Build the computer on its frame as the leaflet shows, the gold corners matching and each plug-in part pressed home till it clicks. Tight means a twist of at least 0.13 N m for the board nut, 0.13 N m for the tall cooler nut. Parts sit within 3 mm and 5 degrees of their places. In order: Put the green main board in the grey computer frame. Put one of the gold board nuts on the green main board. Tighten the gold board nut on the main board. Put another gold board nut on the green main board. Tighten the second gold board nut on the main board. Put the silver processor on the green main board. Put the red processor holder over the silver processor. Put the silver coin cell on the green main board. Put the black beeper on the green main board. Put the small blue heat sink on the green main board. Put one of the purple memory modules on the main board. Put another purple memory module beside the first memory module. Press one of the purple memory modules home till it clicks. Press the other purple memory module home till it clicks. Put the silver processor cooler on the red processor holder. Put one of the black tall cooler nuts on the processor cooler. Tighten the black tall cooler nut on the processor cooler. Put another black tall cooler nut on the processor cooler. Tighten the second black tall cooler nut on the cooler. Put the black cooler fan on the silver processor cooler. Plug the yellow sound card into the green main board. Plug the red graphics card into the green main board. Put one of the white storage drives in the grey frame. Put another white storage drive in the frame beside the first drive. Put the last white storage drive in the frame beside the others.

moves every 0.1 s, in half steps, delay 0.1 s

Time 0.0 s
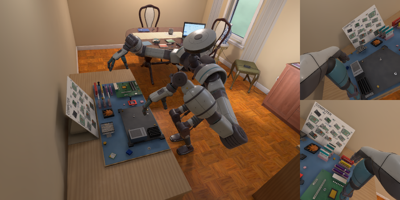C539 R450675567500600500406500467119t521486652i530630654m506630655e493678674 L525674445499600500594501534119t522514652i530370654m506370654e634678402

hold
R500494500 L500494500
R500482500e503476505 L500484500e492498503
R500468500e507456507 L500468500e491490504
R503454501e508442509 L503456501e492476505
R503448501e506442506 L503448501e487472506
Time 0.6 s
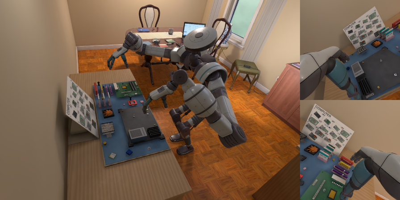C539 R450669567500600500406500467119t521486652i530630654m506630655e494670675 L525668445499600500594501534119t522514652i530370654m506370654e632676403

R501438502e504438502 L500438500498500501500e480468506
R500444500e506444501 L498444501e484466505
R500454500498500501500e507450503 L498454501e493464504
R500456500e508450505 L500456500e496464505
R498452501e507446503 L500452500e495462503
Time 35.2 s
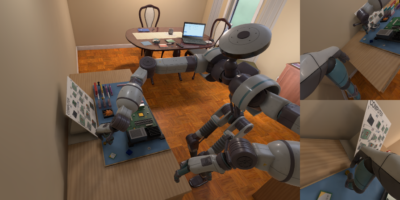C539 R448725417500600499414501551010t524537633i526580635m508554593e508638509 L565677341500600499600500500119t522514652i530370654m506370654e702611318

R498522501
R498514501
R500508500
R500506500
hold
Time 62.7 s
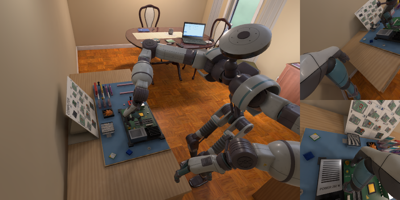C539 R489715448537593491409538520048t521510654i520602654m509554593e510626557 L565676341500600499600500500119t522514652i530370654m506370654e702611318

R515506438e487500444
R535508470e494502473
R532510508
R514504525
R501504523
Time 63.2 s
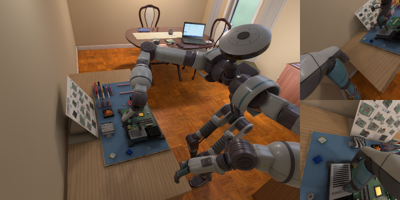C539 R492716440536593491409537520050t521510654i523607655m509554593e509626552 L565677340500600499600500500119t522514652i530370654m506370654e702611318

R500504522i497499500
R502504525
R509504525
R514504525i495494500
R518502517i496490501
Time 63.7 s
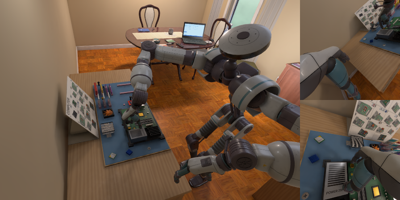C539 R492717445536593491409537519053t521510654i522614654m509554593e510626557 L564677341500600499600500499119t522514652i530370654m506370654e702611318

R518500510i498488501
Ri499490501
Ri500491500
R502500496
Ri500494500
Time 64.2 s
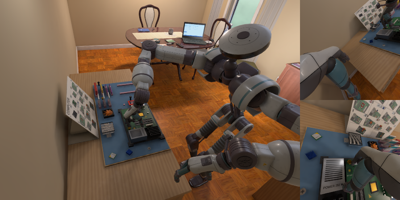C539 R494717447536593491410537521049t521510653i520604655m509554593e510626558 L565677341500600499600500500119t522514652i530370654m506370654e702611318

R502498496t500501500i501498500
R501490494t500503498i501497494
R501482494t501507492i502494489
R500474496t502510484i503492484e501480502
R499472498500496500500t502510482i503492486
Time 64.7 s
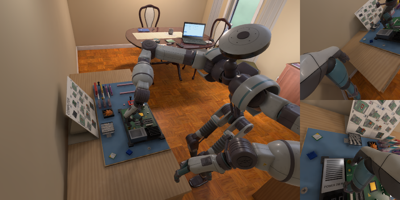C539 R495714446537593491410538520036t523518646i523596644m509554593e510625558 L565677341500600499600500500119t522514652i530370654m506370654e702611318

R497472499501490502500t501507487i502492491
R494476499500482504500t501507495i502491497
R491484497501468509500t500509498i501490499
R488492496501458513500t500509500i500495500
R486498497500454514500i500495500e504494514
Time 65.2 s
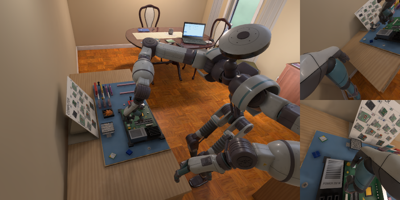C539 R493709446532595500405532501016t524531633i526582635m509554593e510621559 L565677341500600499600500500119t522514652i530370654m506370654e702611318

R486502497497454514500t500505500i500496500e506496520
R487506499495452515500t501499499i501496499e507500522
R487510499495452515500t500496500i500499500e507506526
R488512500494454513500t500499500e508508528
R488514500491454513500t500504500e511510531
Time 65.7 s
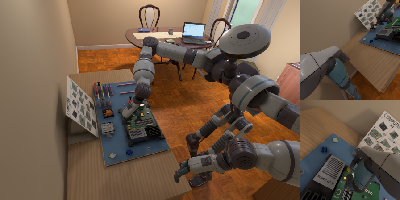C539 R489711446518598508410519460014t524532633i526579635m509554593e512621565 L565676341500600499600500500119t522514652i530370654m506370654e702611318

R487516499491454513500
R487520499490454511500t500506498i501493498m500500499
R487524501490454511500t500499500i500499500m500500501
R485522503488454510500t500499500i500499500m500500501e512514533
R489522502488458508500t500500501i500503501m500500501
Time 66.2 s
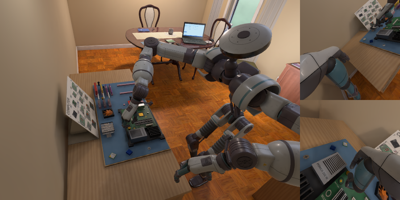C539 R485716445504600505434507425008t524537633i526577635m509554593e514625572 L565677341500600499600500500119t522514652i530370654m506370654e702611318

R489522502490466507500
R493522500493476504500t500501500
R497520502496486500500
R498512501497494499500
hold
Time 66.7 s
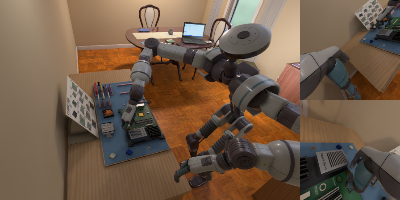C539 R483721446500600501450501414008t524538633i527578635m509554593e516628575 L565677341500600499600500500119t522514652i530370654m506370654e702611318

hold
hold
R500508500
R498516501
R498518501
R500510500
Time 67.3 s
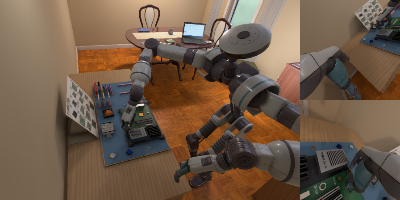C539 R483723446500600500449500414008t524538633i527578635m509554593e515629575 L565677341500600499600500500119t522514652i530370654m506370654e702611318

hold
R500500500
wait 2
Rt500503500i500497500
Rt500505500i500495500
Ri500495500
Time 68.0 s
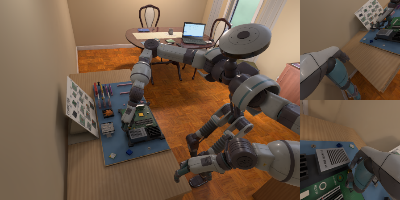C539 R483723446500600500449500414004t524540633i527576635m509554593e515630575 L565677341500600499600500500119t522514652i530370654m506370654e702611318

Rt500503500i501495500
Rt501503498i501496498m500500499
R500502500500504500500t501505497i501494497m500500497
R500502500500518500500m500500496
R501502502498532501500e500516500
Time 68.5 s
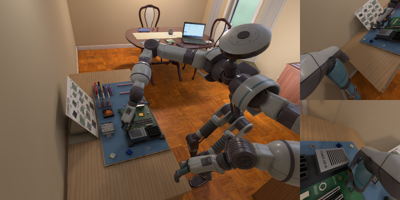C539 R483723446500600500445500416003t524540633i527574635m509554591e515630575 L565677341500600499600500500119t522514652i530370654m506370654e702611318

R501502502498542501500t501507498m500500497
R501504502500544500500i501494498
R501504502500544500500
R501504502501544502500t501508497i501493497m500500499e494516483
R501506502501544502500
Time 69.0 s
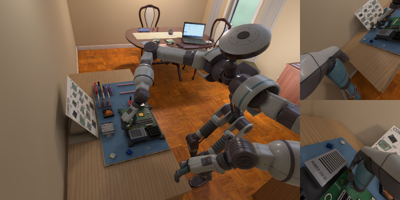C539 R483723446500600499418500442003t524541634i527574635m509554588e515636573 L565676341500600499600500500119t522514652i530370654m506370654e702611318

R501506502502542499500t502509496i502492496m500500499
R501506502502542499500
R501508502500544500500t502510495i501491496m500500499e489514464
R501506502501544502500e488510463
R501506502503544501500t502512495i501490496m500500499
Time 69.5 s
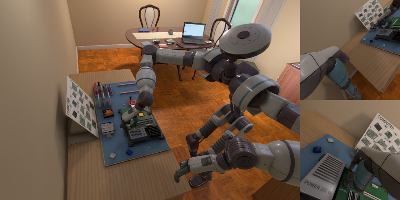C539 R483723446500600499403500477003t524540633i527574635m509554586e512639566 L565676341500600499600500500119t522514652i530370654m506370654e702611318

R501506502502544499500
R501506502502540499500t502513494i502489495m500500499
R501506502500526500500e493506471
hold
Rt502514493i502488494m500500499
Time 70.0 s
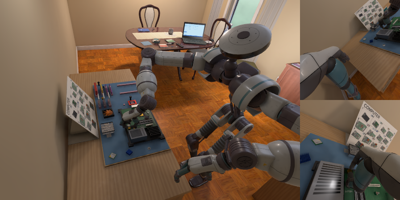C539 R484723447500600499400500504003t524541633i527573635m509554585e511641559 L565677341500600499600500500119t522514652i530370654m506370654e702611318

hold
R500506500502500499500t502512495i502490495
R500504500t501504499i501496499
R500502500t500499500i500501500m500500501
R502500499
R502502499500496500500t500498500
R499500498500470500500i500502500
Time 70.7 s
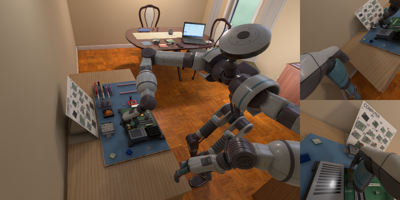C539 R484723446500600499400500503004t524540634i527575635m509554585e511641559 L565677341500600499600500500119t522514652i530370654m506370654e702611318

R497500499500442500500t500496500i499504500e514484551
R497500499500428500500t500498500
R497500499500424500500m500500503e518476557
R499500498499422498500i500501500m500500505
R498496497497422499500t500501500m500500505e515470542
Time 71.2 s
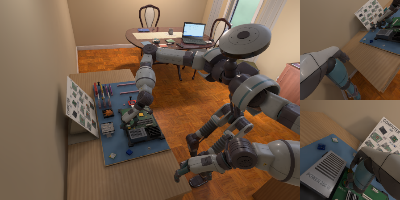C539 R483723446500600501416501446009t524537634i526579635m509554588e514636571 L565676341500600499600500500119t522514652i530370654m506370654e702611318

R498500497497424499500m500500504
R498498497497428499500e503450508
R499500498497454499500m500500502
R496496498497482499500
hold
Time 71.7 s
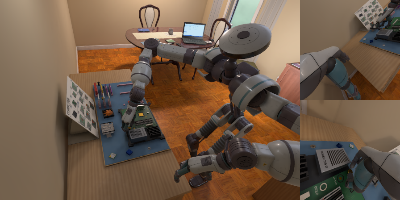C539 R483724445499600500450500414008t524538634i526579635m509554593e515628574 L565677341500600499600500500119t522514652i530370654m506370654e702611318

hold
R498500501t500501500i500498500
R497500502499500498500t500505500i500495500
hold
Rt500501500i501495500
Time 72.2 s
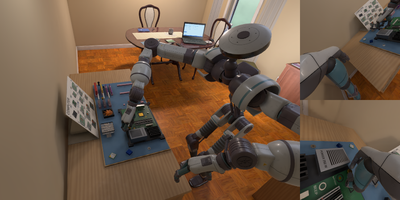C539 R482723446500600500450500414004t524540634i527575635m509554593e515628575 L565677341500600499600500500119t522514652i530370654m506370654e702611318

Rt500498499i501495500
R500500500500502500500t501503498i501496498
R501502502500518500500t500503498m500500498e500506500
R501502502500534500500t500505498i500497498m500500497
R501502502500542500500
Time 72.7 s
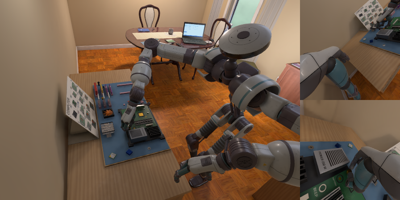C539 R482723446500600499440500420003t523540633i527573635m509554591e515629575 L565677341500600499600500500119t522514652i530370654m506370654e702611318

R501502502500542500500t501506498i500495498m500500498
R501504502501542502500t502506498i501495498m500500498e495518489
R501504502501544502500
R501504502501544502500t502507498i501494498m500500498
R501504502502544499500i501493497e490514473
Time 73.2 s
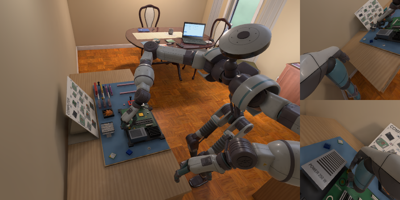C539 R483723446500600499414500448003t523540633i527573635m509554588e514635572 L565677341500600499600500500119t522514652i530370654m506370654e702611318

R501506502502544499500t502508497
R503506501502544499500
R503506501501544502500t502509496i502492496m500500499
R503506501501542502500e488510460
R503506501503542501500t502511496i501491496m500500499
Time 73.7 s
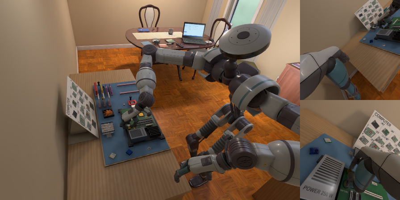C539 R483723447500600499401500484003t523540633i527573635m509554587e512638564 L565676341500600499600500500119t522514652i530370654m506370654e702611318

R502506499502540499500
R502506499502528499500t503512495i502490495m500500499
R500506500
Rt504513494i502489494m500500499
hold
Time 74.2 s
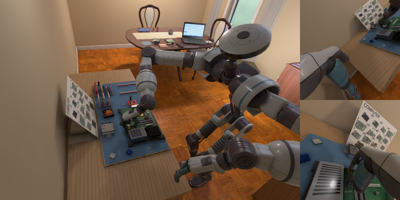C539 R483723447500600499400500504003t523540633i528573635m509554586e510639559 L565676341500600499600500500119t522514652i530370654m506370654e702611318

Rt503510496i501491496
R502502499t501504499i501497499
R502500499t500499500i501500500
Ri501501500
R502500499500496500500t500498500
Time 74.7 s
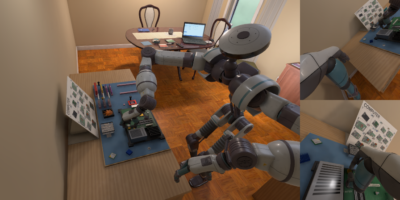C539 R483723447500600499400500504004t523540633i528573635m509554585e510639559 L565677341500600499600500500119t522514652i530370654m506370654e702611318

R502500499500470500500t500498500i500502500e506486524
R499500498500442500500t500496500i499504500
R496500500500428500500t500498500e517478560
R497500499498424501500i499504500m500500502
R497498499497424499500t501501500i500502500m500500505e519478555
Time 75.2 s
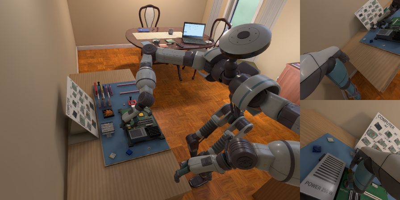C539 R483724446500600501409500458009t523537633i527578635m509554586e513635569 L565676341500600499600500500119t522514652i530370654m506370654e702611318

R497498499497424499500i499501500m500500506
R496498498499424498500e509462525
R498500497499428498500m500500503e503446508
R498496497497454499500e500452500
R499498498497482499500
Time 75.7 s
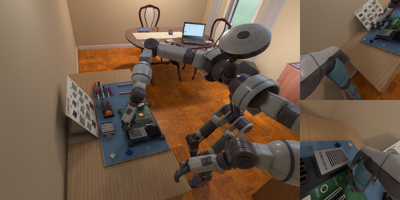C539 R483723446500600501448500414009t524537633i526579635m509554592e515626573 L565677341500600499600500500119t522514652i530370654m506370654e702611318

R500500500
hold
hold
hold
R498500501t500503500i500496500
Rt501505500i501495500
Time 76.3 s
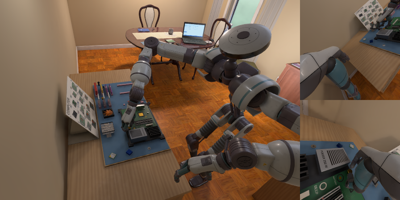C539 R483723446500600500449500414009t524538633i526579635m509554593e515625574 L565677341500600499600500500119t522514652i530370654m506370654e702611318

Ri501495500
Rt500503500i500495500
Rt500498500i500499500
R500500500500502500500t501508495i502491495m500500498
R501502502500516500500t502514492i503486492m500500496
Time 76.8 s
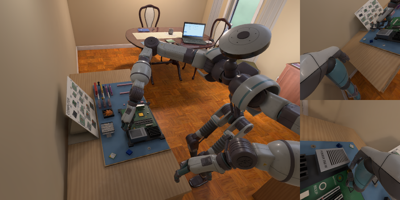C539 R483723446500600500449500414003t524541633i527574636m509554592e515625574 L565677341500600499600500500119t522514652i530370654m506370654e702611318

R499502503500534500500t502513494i503487493
R499502503500542500500t502515493i502485492m500500496
R499502503500544500500i502485492m500500496e498522497
R501504502500544500500t503516492m500500496
R501504502500544500500i503485492m500500497
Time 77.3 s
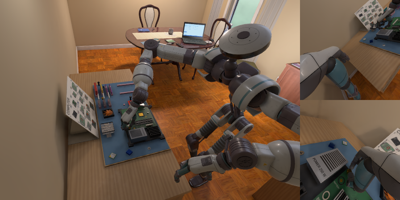C539 R483723446501600499423500436003t522541634i527573635m509554586e515631573 L565676341500600499600500500119t522514652i530370654m506370654e702611318

R501504502501544502500t504517491i503484491m500501497e491514479
R501506502501542502500
R501506502500542500500
R501506502502544499500t505519491i504483491m500500499
R501506502502544499500e488508463
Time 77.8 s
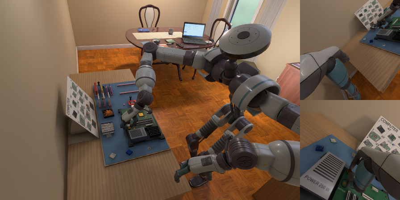C539 R483723447500600499405500469003t522541633i529573635m509555583e513635567 L565676341500600499600500500119t522514652i530370654m506370654e702611318

R502506499502544499500t505520490i502482490
R502506496503544501500
R502506499503540501500t507521489i496482489m500500499
R503506501501526502500
Rt508522488i504481488
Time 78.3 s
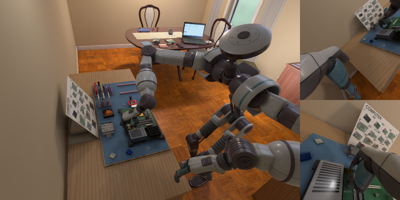C539 R483723447500600499400500503003t521541634i527573636m509555581e510638559 L565677341500600499600500500119t522514652i530370654m506370654e702611318

R500506500502502499500
Rt508523487i505480488m500500499
hold
R501506497t505518491i503484491
R501504497t502506497i502494497
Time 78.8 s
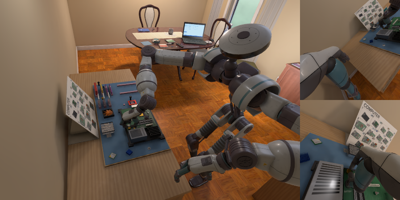C539 R483723447500600499400500503003t522541634i527573636m509555580e510638559 L565676341500600499600500500119t522514652i530370654m506370654e702611318

R502502496t500499500i501500500m500500501
Ri501501500
R502502496500496500500t500498500i500501500e499492498
R501500497500470500500i500502500e506488524
R499500498500442500500t500496500i500503500
